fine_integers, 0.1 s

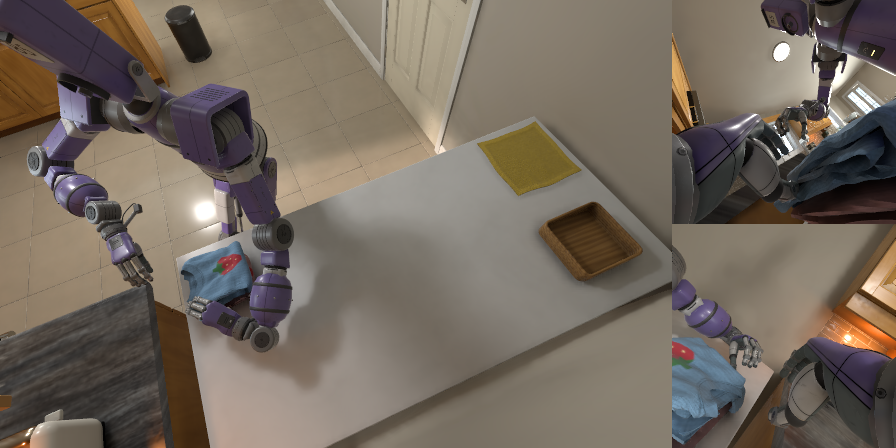R 405 24 965, 35 47 -81, 48 66 59, 47, tips 15 16 124, 21 78 125, 4 78 125, -13 78 122. L 428 193 895, -2 -87 -50, 2 50 -87, 41, tips 15 -19 124, 21 -75 125, 4 -75 125, -13 -76 121. Base. Camera 487 727 1833, -41 -24 -88, -35 93 -9
40478,2409,96534,8728,26750,8605,4660,1467,1605,12439,2110,7751,12519,399,7780,12530,-1259,7792,12154,42804,19279,89457,-348,-27157,15683,4108,1509,-1876,12413,2100,-7477,12500,406,-7492,12518,-1262,-7613,12141,0,0,0

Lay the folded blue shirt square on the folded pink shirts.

40474,2410,96535,8727,26751,8606,4673,1474,1655,12439,2104,7724,12520,404,7739,12525,-1251,7745,12157,42687,18897,89456,-350,-27157,15680,4112,1519,-1858,12414,2103,-7432,12501,400,-7542,12524,-1266,-7629,12139,2,17,0
